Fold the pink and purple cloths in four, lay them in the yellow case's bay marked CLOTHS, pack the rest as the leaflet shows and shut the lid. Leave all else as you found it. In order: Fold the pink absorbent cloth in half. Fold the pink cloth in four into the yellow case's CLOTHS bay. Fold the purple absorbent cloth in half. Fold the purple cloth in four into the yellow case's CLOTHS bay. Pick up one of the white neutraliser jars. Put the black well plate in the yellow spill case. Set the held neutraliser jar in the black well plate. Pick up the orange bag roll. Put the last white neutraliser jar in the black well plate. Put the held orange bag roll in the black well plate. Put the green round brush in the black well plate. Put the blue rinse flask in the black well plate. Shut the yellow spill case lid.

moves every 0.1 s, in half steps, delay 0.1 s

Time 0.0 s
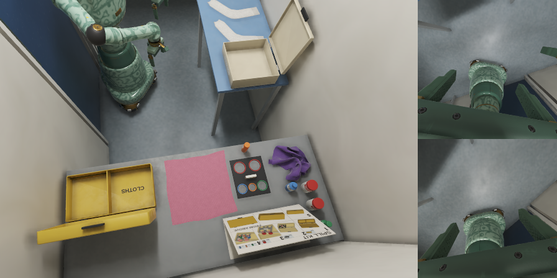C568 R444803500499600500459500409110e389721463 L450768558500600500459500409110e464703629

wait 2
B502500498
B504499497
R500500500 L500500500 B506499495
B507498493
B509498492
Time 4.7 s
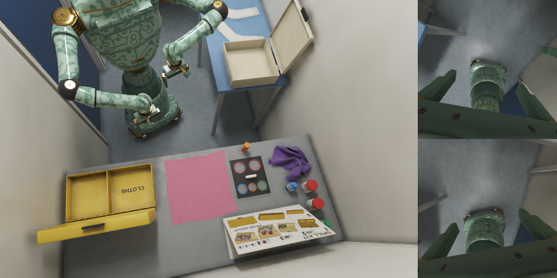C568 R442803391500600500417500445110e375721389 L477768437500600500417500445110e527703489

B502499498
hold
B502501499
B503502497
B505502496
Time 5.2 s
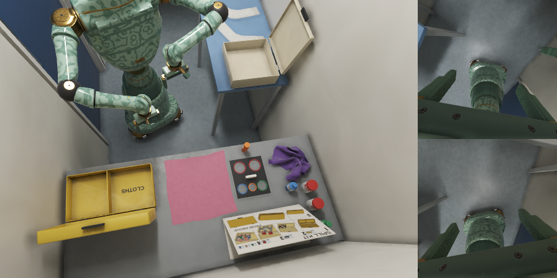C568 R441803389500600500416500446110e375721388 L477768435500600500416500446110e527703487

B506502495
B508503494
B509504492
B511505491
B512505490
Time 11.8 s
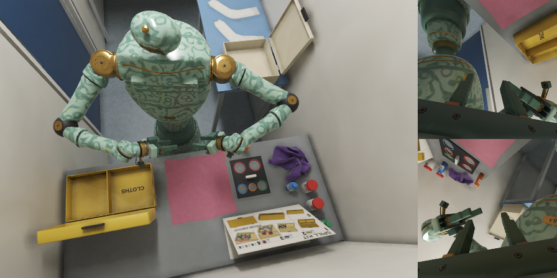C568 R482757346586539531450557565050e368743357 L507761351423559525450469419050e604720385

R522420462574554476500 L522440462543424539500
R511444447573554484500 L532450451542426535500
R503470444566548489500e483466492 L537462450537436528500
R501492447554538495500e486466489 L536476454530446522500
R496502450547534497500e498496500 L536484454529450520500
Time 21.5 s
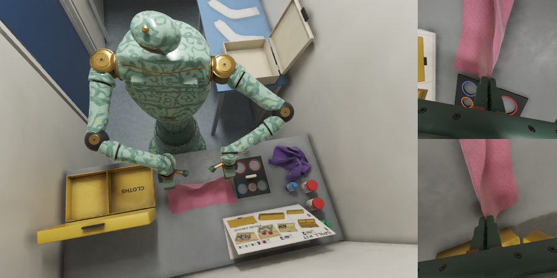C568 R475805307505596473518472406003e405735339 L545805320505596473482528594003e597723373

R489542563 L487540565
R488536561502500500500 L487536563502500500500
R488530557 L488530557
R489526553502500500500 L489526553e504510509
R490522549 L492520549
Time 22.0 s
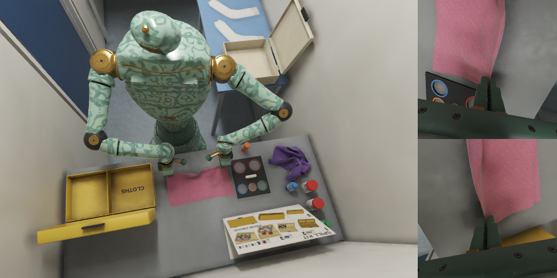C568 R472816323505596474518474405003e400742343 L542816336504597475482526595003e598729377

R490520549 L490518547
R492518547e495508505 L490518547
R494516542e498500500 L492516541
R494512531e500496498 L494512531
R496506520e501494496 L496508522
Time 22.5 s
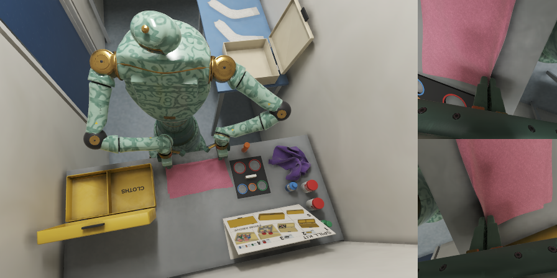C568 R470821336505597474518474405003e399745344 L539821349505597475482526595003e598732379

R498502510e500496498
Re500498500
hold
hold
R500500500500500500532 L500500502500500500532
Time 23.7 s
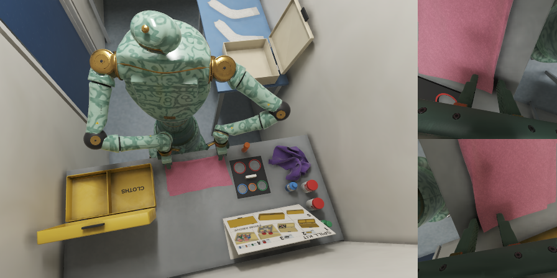C568 R469822339505597475519474405035e399745344 L539822352504597475482526595035e598733380

R497492516e501488494 L497490516
R496482528e502478488 L494482527
R493474535500500500507e503472486 L493474535
R490460529500502500500e497468485 L492462531500504500500
R486452520504504499500e486468489 L491450516502508498500
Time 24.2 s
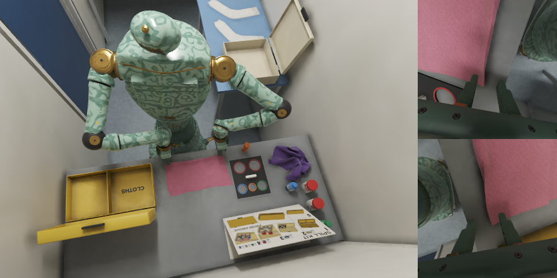C568 R468818345505597474518474405042e400741342 L538817358504597475483526595035e599733382

R482458517517504497500 L486452489507518497500
R483470525529502496506 L481462463511530494503
R494482552547492489500 L473478443514544493500
R508488583561484480503 L469490432516554493507
R525476597570484469500 L466494428518560493500
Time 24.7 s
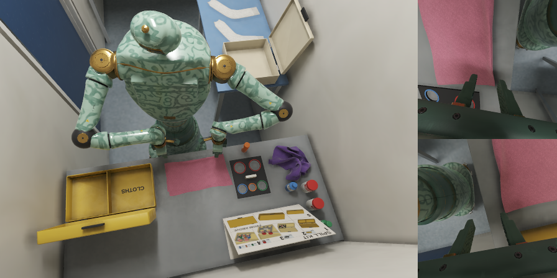C568 R465809354511599502519500402051e391737342 L532808350503598482511517598043e598728376

R542456596570490459503 L466494428519560496506
R553434578563498450500 L468494428517560497500
R562418556558508445500 L466494428516560499505
R569404524553522441500 L466494428516560501500
R567404499546530446500e481546543 L469494432516556503500
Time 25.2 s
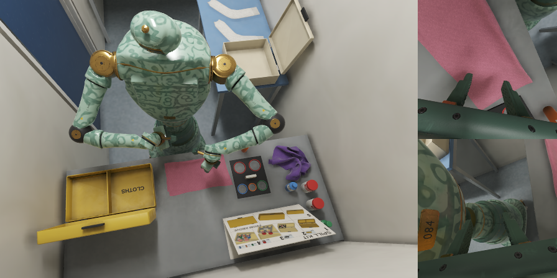C568 R478793374548570553532542415054e381749353 L523807331500600498562501578054e587725360

R544438493528522465500e488502508 L480496459509536504500
R517478497511508486500e491456472 L495498487502514502500
Re499432457
Re505428456 L502500502
Re511426457
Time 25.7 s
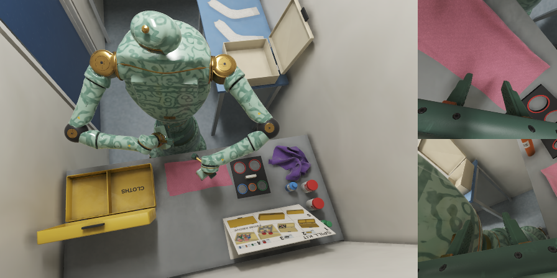C568 R486782373568548556531550419054e378746352 L520806323498600504578499563054e580725354

R498500502e516428462
Re521430466
Re526434471
Re528440475
Re531444478
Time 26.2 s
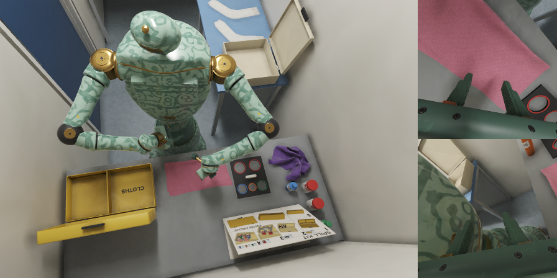C568 R486782373568548556531550419054e382726342 L520806323499600504578499563054e580725354

R500500502e530450482
Re531454486
Re533456488
Re535456489
Re535460491
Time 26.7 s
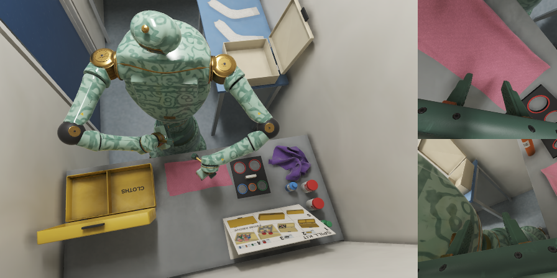C568 R486782373568548555531550419054e390713337 L520806323499600504578499563054e580725354

R502498502e536462493
R515476487508512491500 L493496484504514501500
R542440455522534474500 L478496457509538504500
R550424423530554465500 L468496438513550507500
R543430397531564468500 L468494436513550507500
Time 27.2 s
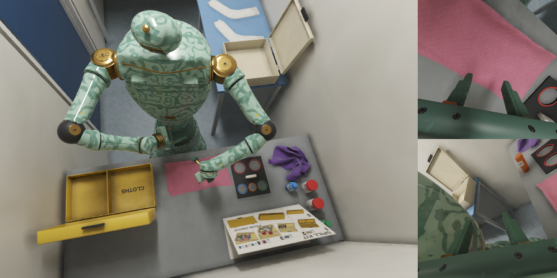C568 R492774367581535547524555420054e391710337 L517806317498600509588498548054e577725351

R534450382529570479500 L476494448511542506500
R525478378528572493500 L485496464507532506500
R516510383529570508500 L490498478503520505500
R508540391532568521500 L495498487502510502500
R506568411534562535500 L499498494500504500500
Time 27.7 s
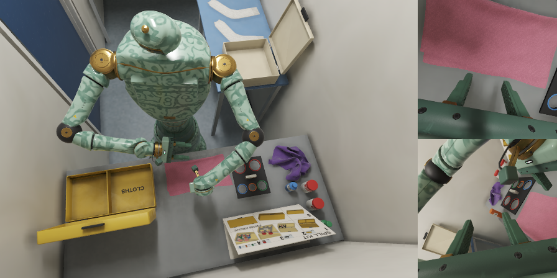C568 R499767340598521501486571431054e377734347 L512805307497598517598500520054e564728345

R509592436535554548500
R511604467535546558500
R510608500535536568500 L500500502
R509600528532526576500e617476456
R502582551526518581500e634456456
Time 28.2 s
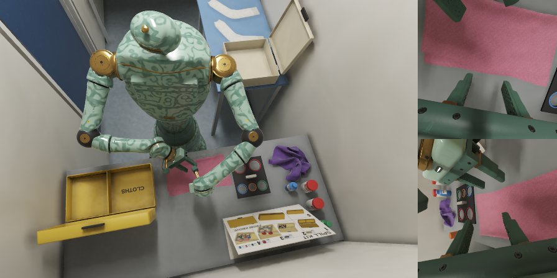C568 R501795327565572476424561476054e391746347 L511805306497598517598500519054e563728344

R499556563518508581500
R503530568510500573500
R510510559503496558500
R517498544499494536500
R517494526498494520500
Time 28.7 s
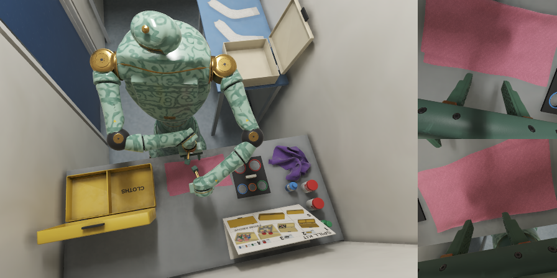C568 R503805343509598483402506483054e426735341 L512805306497598517598500519054e563728344

R508494512
hold
hold
R500500500
R500508498 L502506502
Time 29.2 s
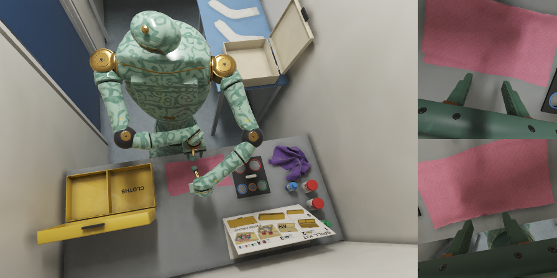C568 R504805345504598482402500482054e434733342 L511805306497598517598500519054e563728344

R501520496502500500500 L501520504
R501538496 L501538506
R502554492500498500500 L500554508e491526504
R502560492 L500558508500498500500e489528504
R501556496500498500500 L503554507e489528506
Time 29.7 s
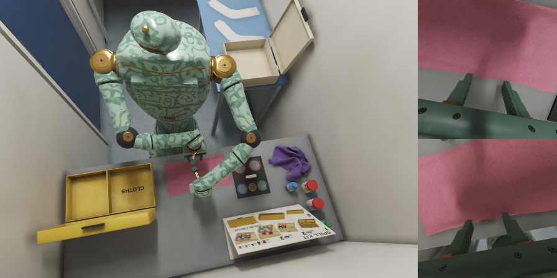C568 R505814343503598483402500481054e434738344 L512814307497598517598500519054e562732345

R500542498 L502542502
R500530500 L500530502
R500522502 L500520502
R500512500 L500510500498498502500
R500508500500498500500 L498506500
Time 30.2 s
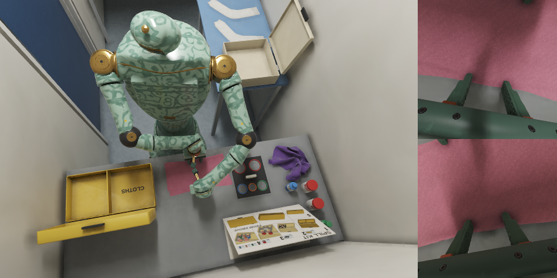C568 R505824343503599483402500480054e435745347 L512823308497598518598500520054e559738346

L500502500500500500500
R500500502
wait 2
L500500502
R500502500 L500502502
L500504502
R500504502
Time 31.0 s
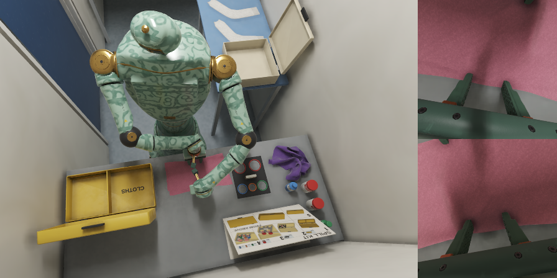C568 R505825343503599483402500479054e435745348 L512824308496598517598500520054e559739346

hold
L500504502
R500504500
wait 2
R498504500500500500490 L500504502500500498490
R498504500500500500490 L498504502500500498490
R496504499500500500490 L498504502500500500492
R496504499500500500490 L498506502500500500490
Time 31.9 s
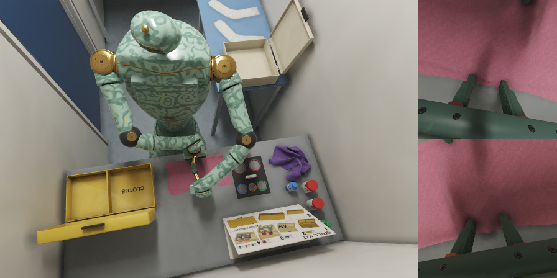C568 R505825343503599483402500479044e435745348 L512824308496599517598500520044e559739346

R496504499500500500490 L500504500500500498490
R496504499500500500490 L500504500500500498490
R496504499500500500490 L498504500500500498490
R496504499500500500490 L498504500500500500490
R496504499500502500490 L498504500500500500493
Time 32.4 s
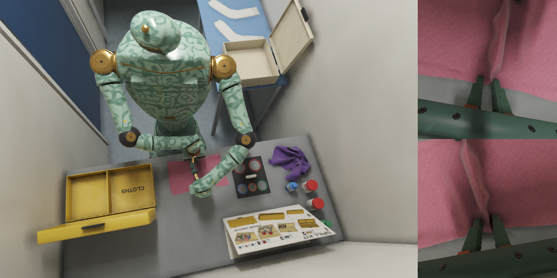C568 R504825343504599483402500479020e434745347 L511824308496599517598500520016e558739346

R496504499500502500493 L500504500500500498493
R496504497500500500495 L498504500500500498495
R495504497
hold
hold
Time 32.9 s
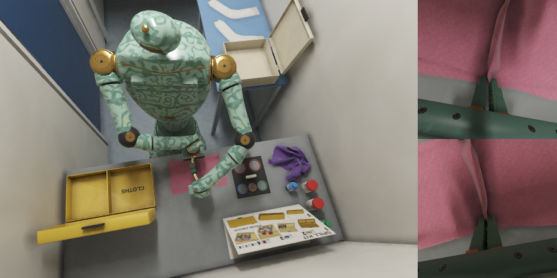C568 R503824342504598483402501479004e434745347 L510824307496599517598500520007e558739346

hold
R498500500 L500500502
R498492500 L500492502
R498476500 L500478500
R500462500 L500466500
R500452500 L500454500
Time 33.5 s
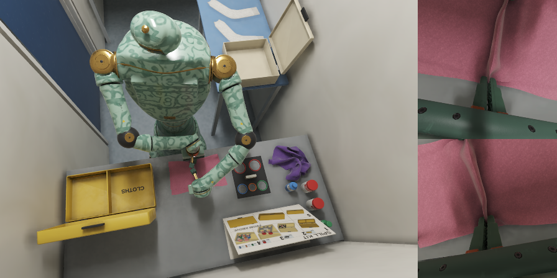C568 R503822342504598483402500479004e433744346 L510822308497599517598500520003e559738345

R500448500 L500448502
R500456502 L500454500
R500470502 L500468500
R500484500 L500484500
hold
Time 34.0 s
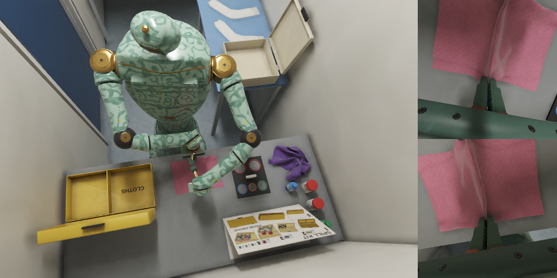C568 R503811342504598483402501479004e432737343 L510810307497599516598500520003e563731345

hold
hold
hold
R498484500 L498484500
R496464499500498500500 L498464500500498500500
R489438496500492502500 L498440498500492500500
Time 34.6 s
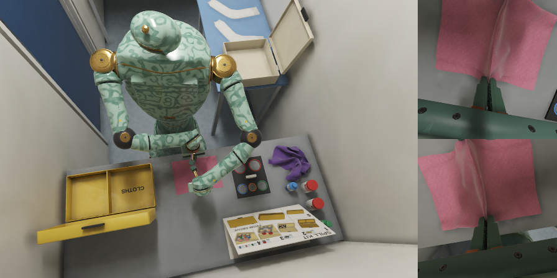C568 R503810342504599483402500479004e432736342 L510810307497599517598500520003e563730345

R483420492498486502500 L500422498498486502500
R478412489496476499500 L505410497496476501500e528440502
R472410488494468499500 L508410500494468499500
R466410485494464501500 L508412502494464499500
R463414480493464503500 L505414503494462501500
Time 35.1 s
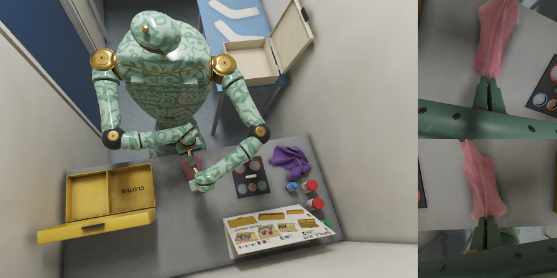C568 R499791340507598482406500466004e424723337 L511791307494599513594501534003e569717345

R456418475491464502500 L496418499494462501500
R447426471491462502500 L485426495494464501500
R432440462493462503500 L467440491493464503500
R421452455493464503500 L454452487493462503500
R414470450493464503500e401510515 L446470483493462503500
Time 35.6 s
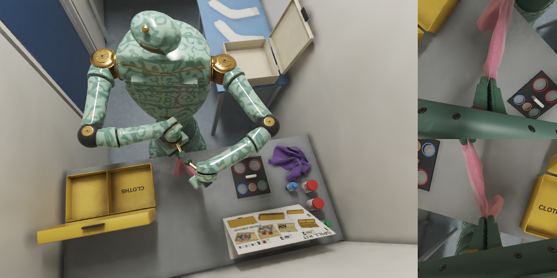C568 R485768332513597478425495434004e406711335 L508768306490599503575506566003e572705347

R409482447493464505500e400522522 L440482482493464503500
R407492446493464507500 L434490483493464505500
R407496444491462506500 L432494484491464504500
R410498443491462504500 L431498486491464504500e447482481
R410498443491464506500 L429498486493464507500
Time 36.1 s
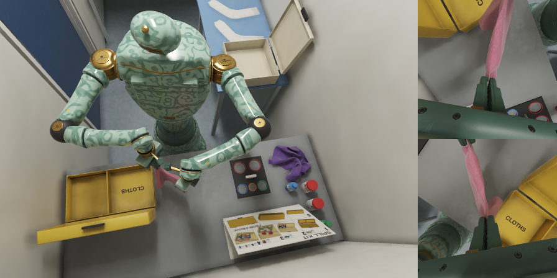C568 R461763318518596477453488413003e380716341 L492763301487599493548512587003e561700341

R412498443493464507500 L428498483493464507500
R415498444493464507500 L427498485491464506500
R421500445491466506500 L431496486491466506500
R430500451491468506500 L437496489493468507500
R439498457493472507500 L443498490493472505500
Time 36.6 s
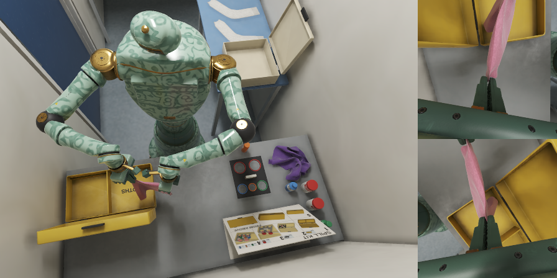C568 R437763302521595477484480403003e364720351 L472763297486597482516520597003e545696337

R447498461494476507500 L449498492493476505500
R450498463494478507500 L451498492493478505500
R454500464493480505500 L453500492495480505500
R454504466493482505500 L453504490495482505500
R454508466495482505500 L451508488495484505500
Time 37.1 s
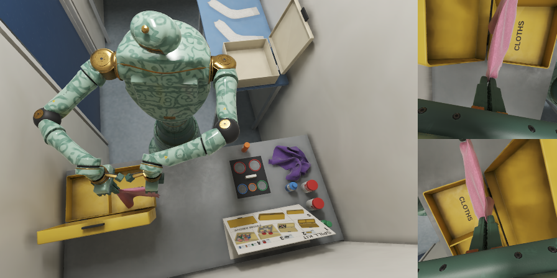C568 R424763292522595477506475403003e360721355 L459763295487596474494525597003e531695336

R457516469497488504500 L455516483497488504500
R461526472498494502500 L461524480498492502500
R470536476 L471536480
R480542480 L481544482
R491546484498500502500 L491548482e479530504
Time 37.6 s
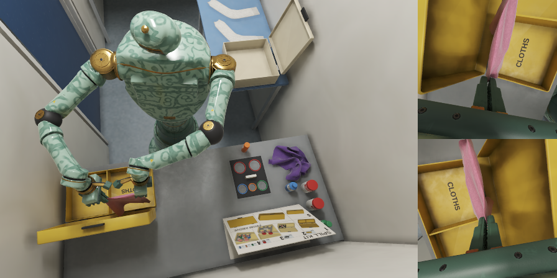C568 R412769283523595477518473405003e360725356 L447769290488595470482527594003e518701337

R499548485 L499548484
R502546492 L502546492496500499500
R500544502498500500500 L502544502
R496540520 L498540520
R493538535 L493540535
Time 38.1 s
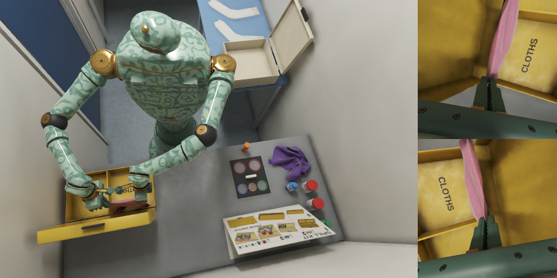C568 R411780280522595476518472406003e362731356 L446780286488594469482529594003e513710337

R490540547 L490540547
R489542553 L491542553
R490544557502500500500 L490546557502500500500
R490546559506500501500 L490548559504500501500
R490550559506500501500 L490548559506500501500
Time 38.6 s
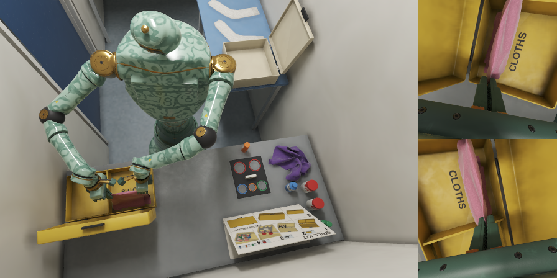C568 R408793292522594476518472406003e355735365 L443793299488594469482529594003e513713337

R490550557506500501500 L490548557508500502500e489518504
R489550555508500502500 L491552555508500502500
R490552551510500502500 L491552553508500502500
R492552547510500502500 L492552549510500502500
R493550544510500502500 L491550543512500502500e502554511
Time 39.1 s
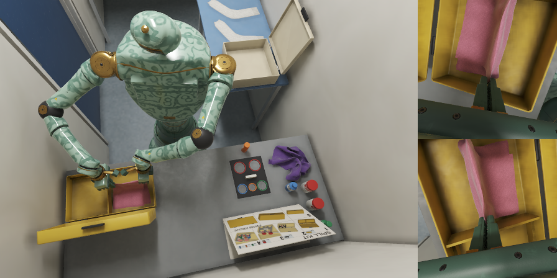C568 R405806306521596481518477404003e350739373 L441806312487596474482523596003e511720339

R493546535512500502500 L495546534512500502500e506556511
R494542527512500502500 L497542526512500502500e502542511
R498532518510500502500 L496530518510500502500
R500520512508500502500 L498520512506500501500
R499508506 L501508506
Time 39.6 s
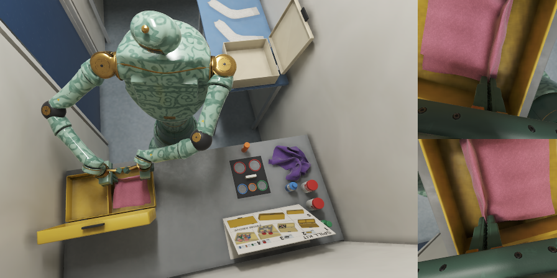C568 R404818316519598491518487402003e351742375 L439818322485598485481513597003e510731341

L502502502
hold
hold
R500500500500500500519 L500500500500500500518
hold
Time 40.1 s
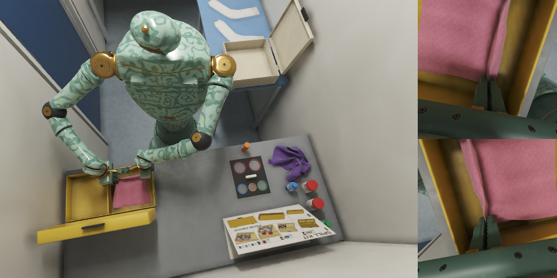C568 R404820316519598493518490402009e352743374 L439820323485598486481511598003e510732342

hold
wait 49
R500498500 L500498502
R500492502 L499492504
R499482504 L501484504
R498468508 L501470506
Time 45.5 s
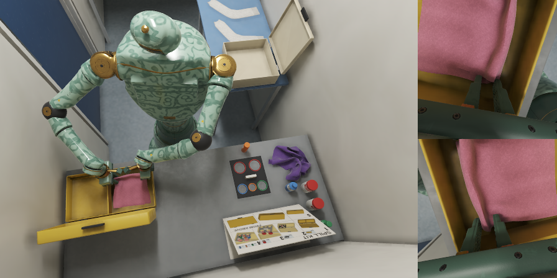C568 R404820316519598493518490402023e351743374 L438820323485598486481511598021e510732341

R498456508500500500510 L498456508
R503442507500500498500 L502444509
R505432505501500494518 L511436508
R518426500501500486500 L536444505502496500500
R532424492503502474500 L562460505504494499500
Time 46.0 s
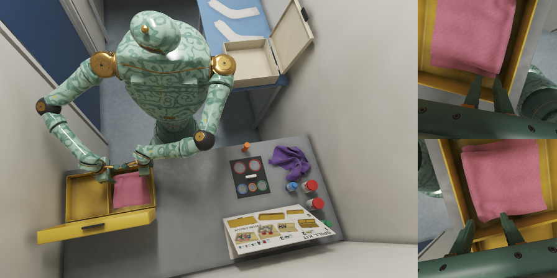C568 R404807318521598493518489402051e347737376 L439807325484598486481511598021e514723338

R546424487506504462500 L591478504504490499500
R557426483508506453500 L613492505504488499500e600470490
R563426482509506447500 L625500507506486499500e609476498
R563424482509506445500 L631504506506486499500
R561424482509506447500 L629504508505488497500
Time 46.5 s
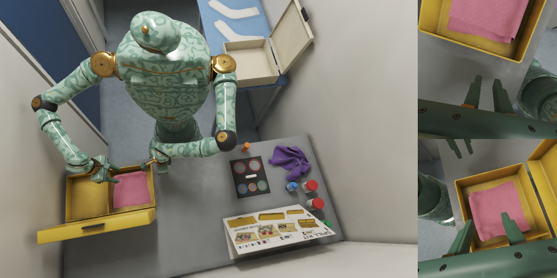C568 R416786314554584496510489401051e346733376 L464802326486598488472508596021e537715335

R559422481511504447500 L629504508505488497500
R555424483511502447500 L627504507505486497500
R552428484510502449500 L629502506504486499503
R543442488510502461500 L629502508504486499500
R530458492508502473500 L629504510505486497500
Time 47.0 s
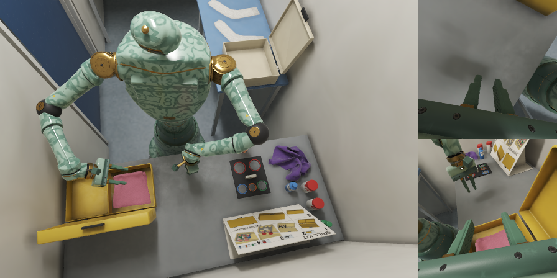C568 R432766309587550500502496400051e350738373 L499802327488599490461505592024e568712344

R517476495503500484500 L626504511505486497500
L624502513505488497504e591506584
R500498500500500498500 L625502517505488497500
L626504522505486497500
L624502523504486499500
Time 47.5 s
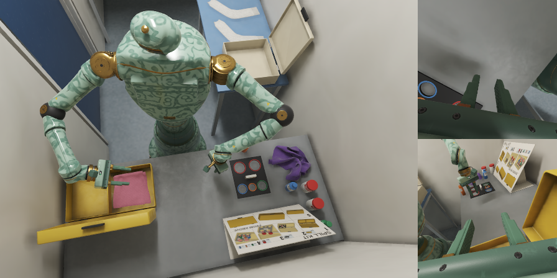C568 R436760308593538501501500400051e352740371 L533803330491599492450502587028e593712365

R500500502 L623502525504486499503
L620502531505488497500e545510601
L621502535503488496500
L621502539503486496500
L618502540505486497504
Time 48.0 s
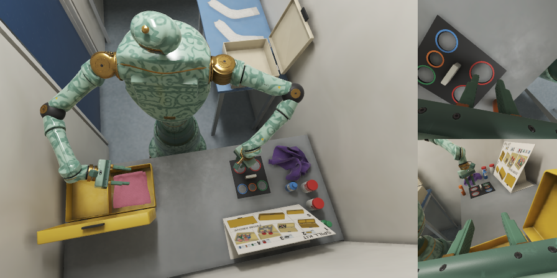C568 R436760308593538501501500400051e352740371 L567803337493600494440500580031e607713392

L618502542505488497500
L618502544503486496500
L617502546503486496500
L619502547503486496500
L618502544503488496500
